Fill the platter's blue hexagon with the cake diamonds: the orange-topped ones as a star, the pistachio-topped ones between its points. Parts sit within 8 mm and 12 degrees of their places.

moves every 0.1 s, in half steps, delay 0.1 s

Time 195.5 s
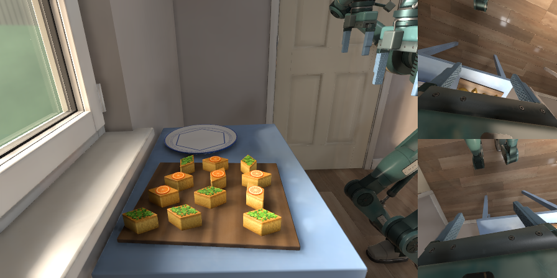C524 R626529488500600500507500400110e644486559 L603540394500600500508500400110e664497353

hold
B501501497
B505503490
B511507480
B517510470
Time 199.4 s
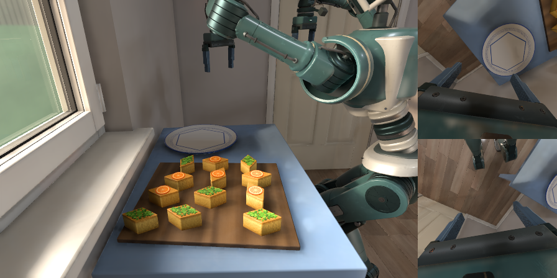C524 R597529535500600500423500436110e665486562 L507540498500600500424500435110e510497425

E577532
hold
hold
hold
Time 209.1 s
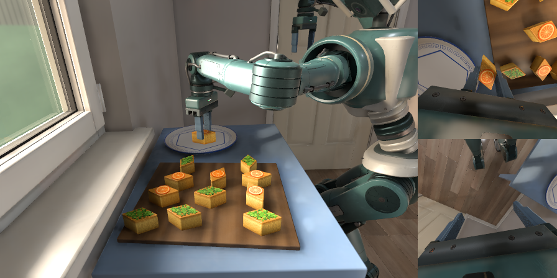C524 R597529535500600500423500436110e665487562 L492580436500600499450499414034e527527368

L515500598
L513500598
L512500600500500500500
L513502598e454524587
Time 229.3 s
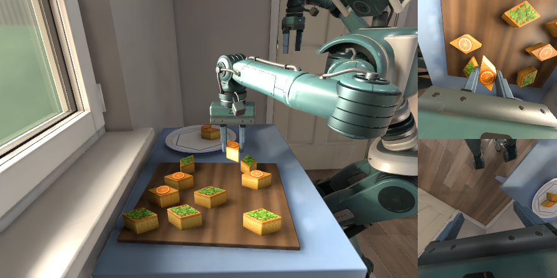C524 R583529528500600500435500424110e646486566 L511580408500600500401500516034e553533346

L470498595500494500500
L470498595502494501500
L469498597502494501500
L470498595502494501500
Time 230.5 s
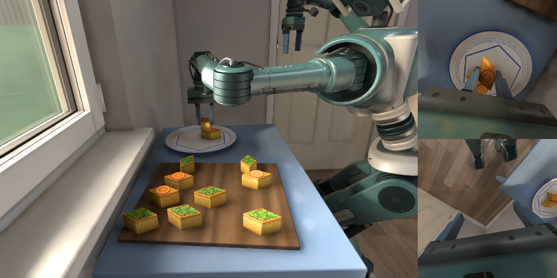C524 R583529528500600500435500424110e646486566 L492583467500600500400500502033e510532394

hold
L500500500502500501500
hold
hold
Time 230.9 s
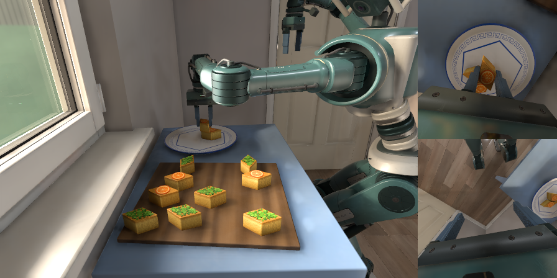C524 R584529528500600500435500424110e646486566 L491585469500600500400500502033e509532396

L501524498
L502548499
L502554499498500499500
L500542500
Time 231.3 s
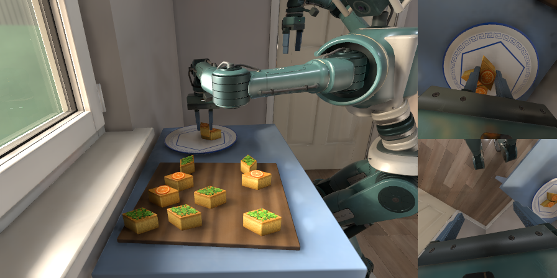C524 R584529528500600500435500424110e646486566 L491590469500600501400500502033e510534396

L501528502
L503518503
L501510502
hold
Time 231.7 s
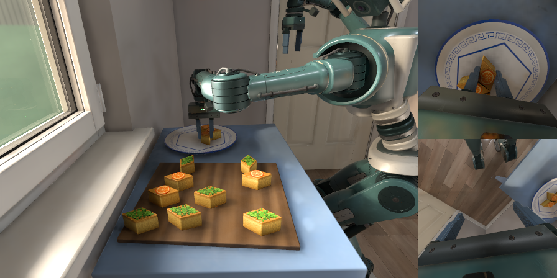C524 R583529528500600500435500424110e646486566 L492597469500600500400500502033e510537396

hold
L500502500500500500513
hold
hold
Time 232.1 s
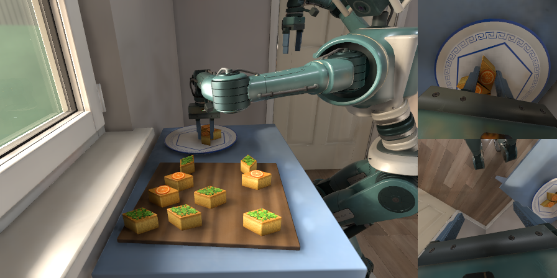C524 R584529528500600500435500424110e646486566 L492597469500600500400500502039e509537396

hold
L500484500
L500456500
L501440496500498500500
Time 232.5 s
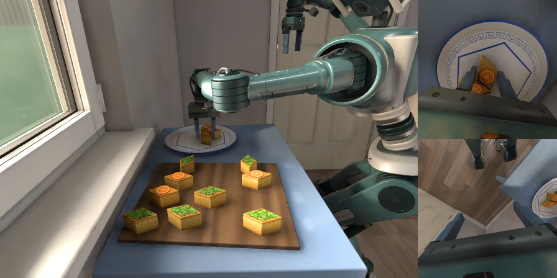C524 R583529528500600500435500424110e646486566 L492595469500600500400500502046e509537396

L505444491500496500500
L511458478500492500508
L518476459500484500500e512486458
L526488439500476500500
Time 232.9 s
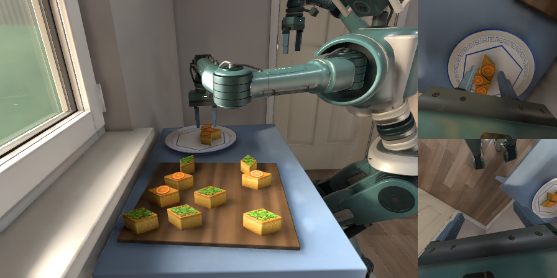C524 R583529528500600500435500424110e646486566 L493584466500600500400500497052e510533394

L533496422500470500500
L538500413500468500500
L538502411500466500500
L538502411501466498500
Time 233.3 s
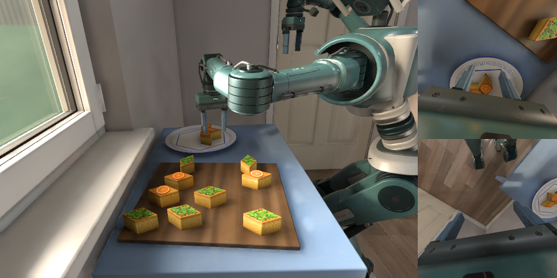C524 R583529528500600500435500424110e646486566 L501583448499600500403499474054e517532378

L538500413499466498500
L538500413498466499500
L538500413500466500500
L538500413501466498500e587502432
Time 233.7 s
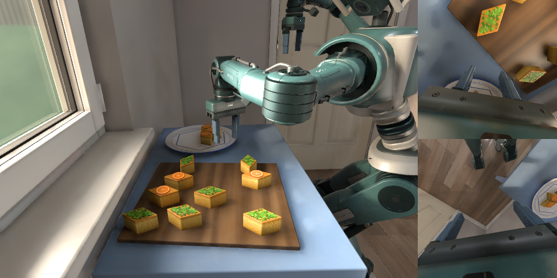C524 R583529528500600500435500424110e646486566 L510583429499600500414499450054e532531360

L538502413501466498500e591508437
L538502413498468499500
L538500411498468499500
L535500416500468500500
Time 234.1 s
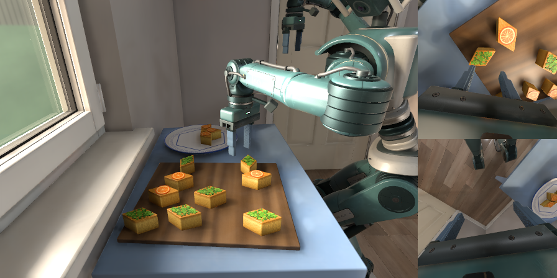C524 R584529528500600500435500424110e646486566 L518583410499600500429500429054e553532346

L532500426500472500500e597504476
L525500443498478499500e573506484
L516500461499484498500e550502492
L509500478501492498500e528500498
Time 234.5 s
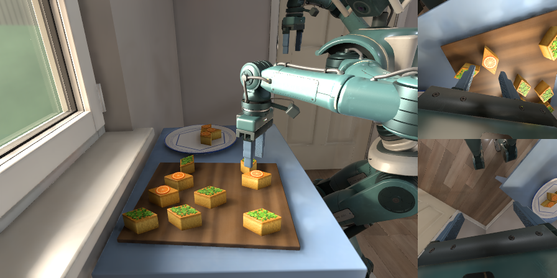C524 R584529528500600500435500424110e646486566 L525583395499600500444500417054e575533340

L503500490500496500500
hold
hold
L504520501
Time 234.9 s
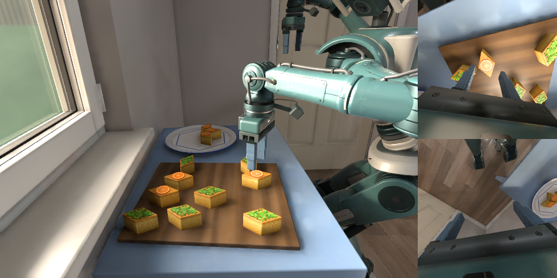C524 R584529528500600500435500424110e646486566 L525583393500600500447500415054e578533340

L506538502498500499500
L504546501
L502544501500500500497e496502501
L500534500e498506499
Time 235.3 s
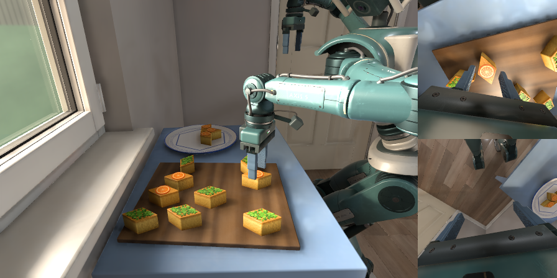C524 R584529528500600500435500424110e646486566 L526591393500600500447500415054e578532340

L500522500500500500497
L500512500
L500504500500500500497
L500500500
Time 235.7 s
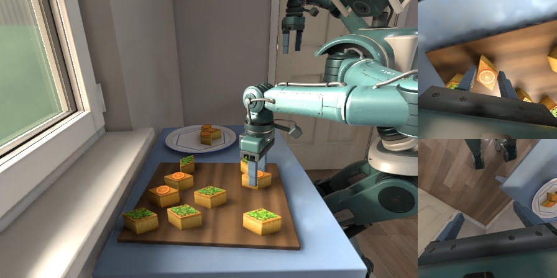C524 R584529528500600500435500424110e646486566 L526596393500600500447500415045e578532340

L500500500500500500497
hold
L500500500500500500497
hold
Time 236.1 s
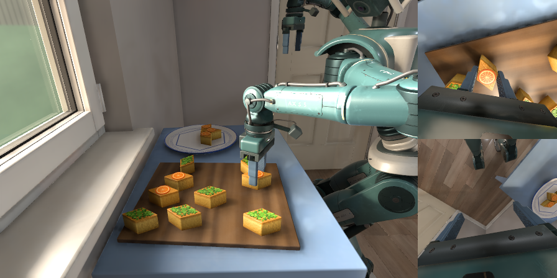C524 R584529528500600500435500424110e646486566 L526596393500600500447500415040e578532340

L500500500500500500497
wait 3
L500496500502500501497
L500474500
L499450502
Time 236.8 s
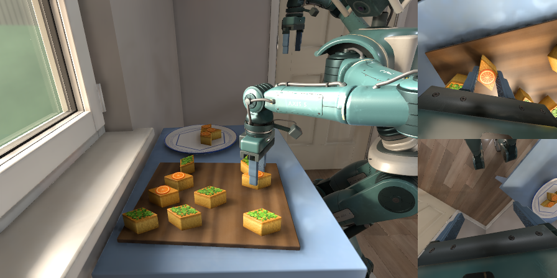C524 R583529528500600500435500424110e646486566 L526595393500600500447500415038e578532340

L496440507500498500500e492504500
L492442514500494500497e477506502
L480456532500486500500e446500505
L470472552500480500500e419498514
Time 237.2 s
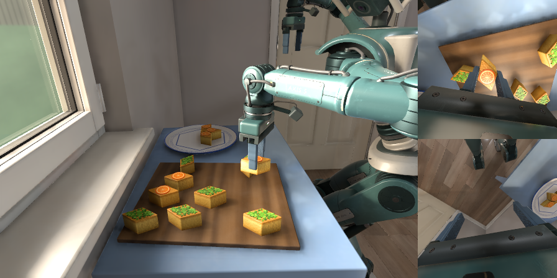C524 R584529528500600500435500424110e646486566 L525583395500600500449500414036e577533340

L458488571500472500500e397498526
L451496583500466500497
L448500587500466500500
L447500589500466500500
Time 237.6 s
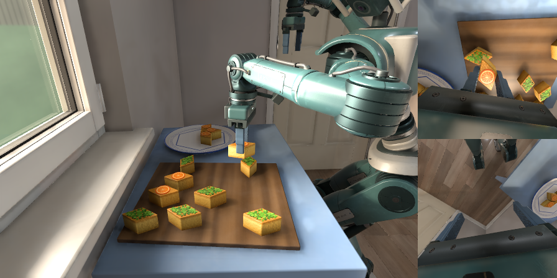C524 R584529528500600500435500424110e646486566 L517580409500600500467500406035e555532345

L447500589502464501500
L447500589502464501500
L449500587502464501500
L449500587502464501497
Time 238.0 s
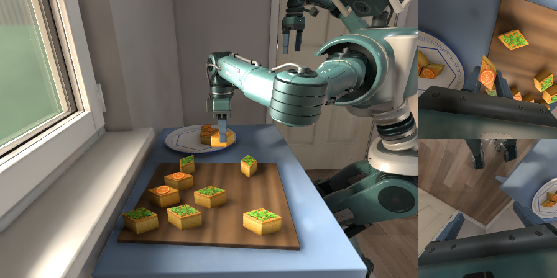C524 R584529528500600500435500424110e646486566 L505580429500600500493500400034e532532360

L447498589500464500500
Re500500500 L447498589500466500500e442498585
L448500587502466501500
L448500585501466502500
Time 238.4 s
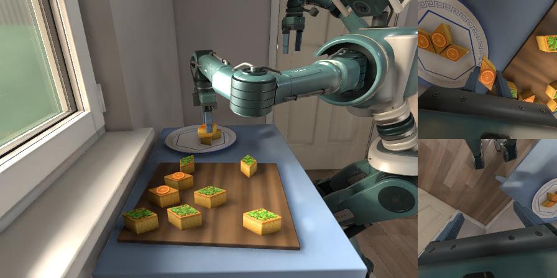C524 R583529528500600500435500424110e646486566 L493580448501600500520499402033e517532378

L455510576499468502500
L460520565500472500500
L469524547502480501500
L479520529501488502500
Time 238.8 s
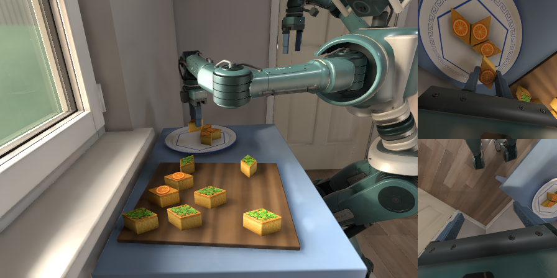C524 R584529528500600500435500424110e646486566 L483582466501600500543499410033e509533396

L490512514
hold
hold
hold
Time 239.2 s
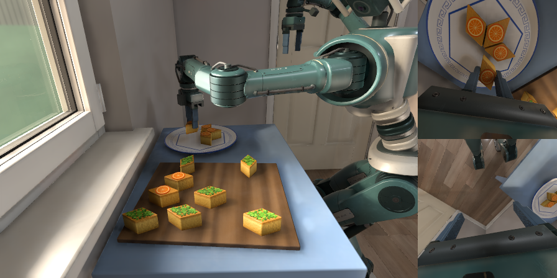C524 R583529528500600500435500424110e646486566 L480585470500600500548500412033e508534400

L501522502
L503546503
L503550503500498500500
L502542501e499506502
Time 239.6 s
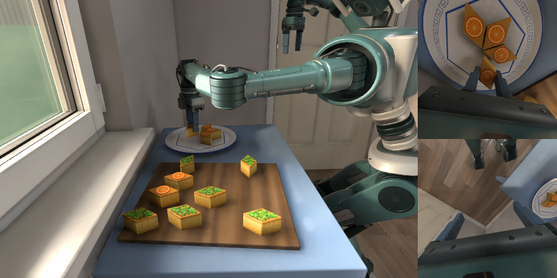C524 R584529528500600500435500424110e646486566 L480590470500600500548500412033e508536400

L502528501
L504518499
hold
hold
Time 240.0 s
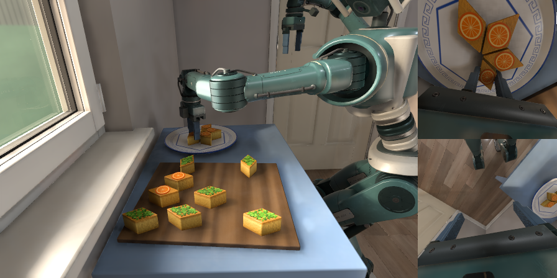C524 R584529528500600500435500424110e646486566 L481597470500600500549500413033e509538400

hold
L500500500501500498513
hold
hold
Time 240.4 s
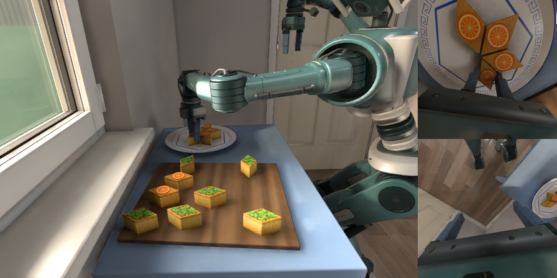C524 R584529528500600500435500424110e646486566 L481597470500600500549500413039e509538400

hold
L500486500
L500458500
L499442496
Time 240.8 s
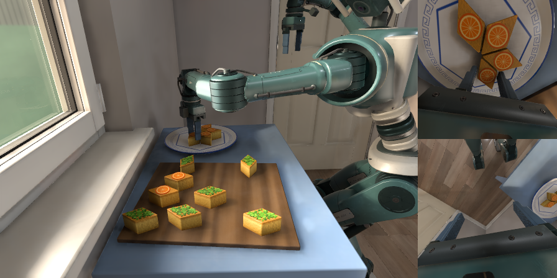C524 R583529528500600500435500424110e646486566 L481595470501600500549500413046e509537400

L499444489
L497458474498500499508
L495474453
L493488431
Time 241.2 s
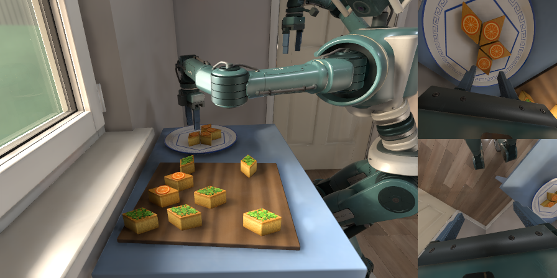C524 R584529528500600500435500424110e646486566 L481584466501600500549500413053e509534398

L490496414
L491500404
L490502399
L489502401500500500500
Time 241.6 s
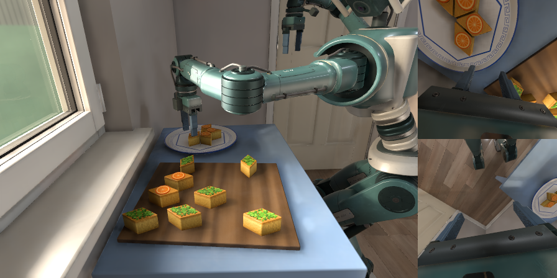C524 R583529528500600500435500424110e646486566 L479583447500600500549500413054e514534383

L489500401
L489500401
L491500402
L491500402
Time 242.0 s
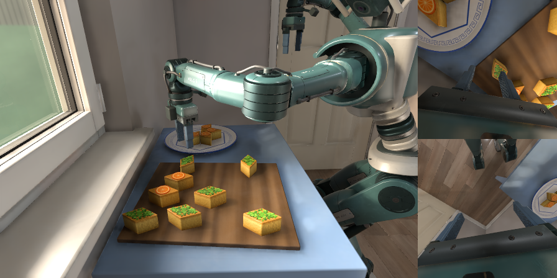C524 R584529528500600500435500424110e646486566 L477583425500600500549500413054e524533369

L489500401
L490500405
L491500416
L494500436
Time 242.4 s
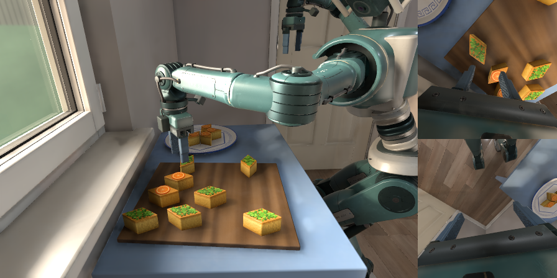C524 R584529528500600500435500424110e646486566 L475583403501600500549500413054e533532359

L495500455
L497500474
L499500489
hold
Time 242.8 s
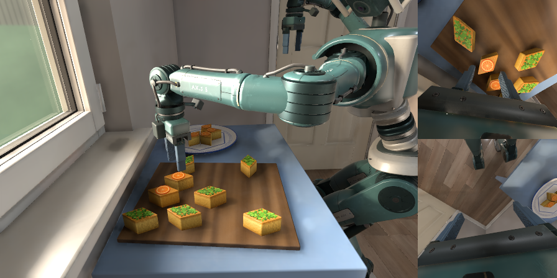C524 R584529528500600500435500424110e646486566 L474583395501600500549500413054e537531355

hold
L501520504499500502500
L502540507
L501548502
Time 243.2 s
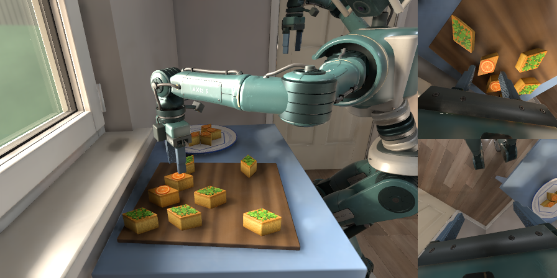C524 R584529528500600500435500424110e646486566 L474586395500600500549500413054e538531355

L500546500500500500497
L500534500
L500522500500500500497
L500512500
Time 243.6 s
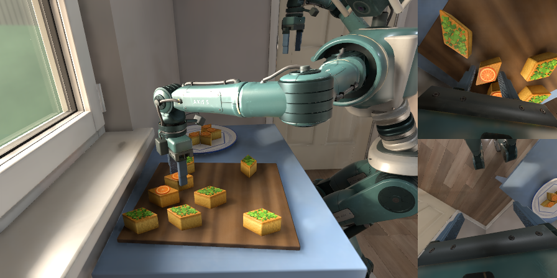C524 R583529528500600500435500424110e646486566 L474595395500600500549500413048e537531355

L500504500500500500497
hold
L500500500500500500497
hold
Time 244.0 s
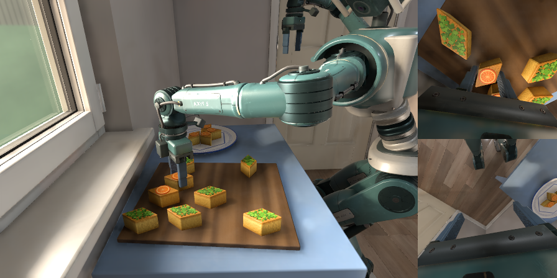C524 R584529528500600500435500424110e646486566 L474596395500600500549500413042e537531355

L500500500500500500497
hold
L500500500500500500497
hold
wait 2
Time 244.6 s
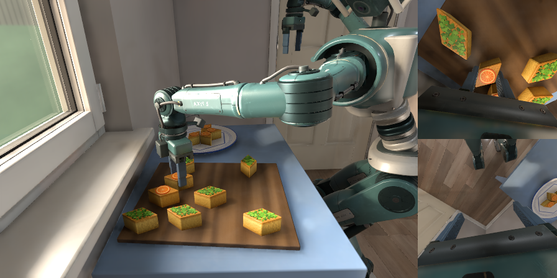C524 R584529528500600500435500424110e646486566 L474596395500600500549500413038e537531355

L500496500500500500497
L500474500
L499450502
L502438507500504500500
L503442518500506500497
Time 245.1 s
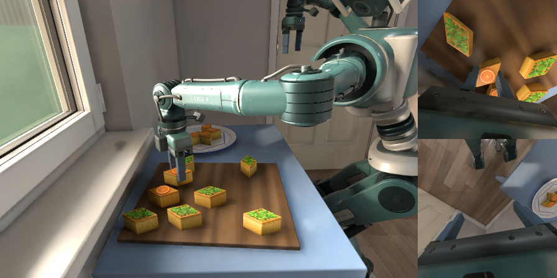C524 R583529528500600500435500424110e646486566 L474590396500600500549500413037e537531355

L503456540500512500500
L504472564500520500500
L506488585500528500500
L508496600500534500497
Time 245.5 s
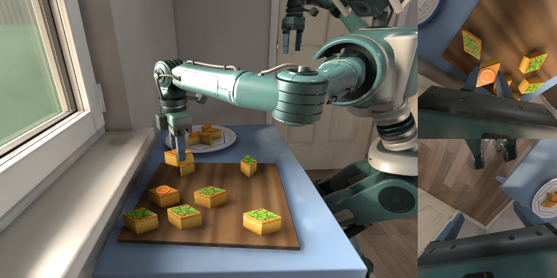C524 R584529528500600500435500424110e646486566 L475580404500600500540500408035e534531358

L508500609500536500500e447504551
Re500496500 L508500609500534500500e450498556
L508500607500534500500
L508500607500534500500
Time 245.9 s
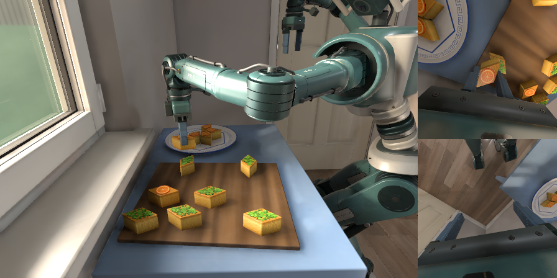C524 R583529528500600500435500424110e646486566 L477580427500600500515500401034e523532369

L508502607500534500500
L508500607500534500497
L508500607502534501500
Re501500498 L508500607502534501500e469496585
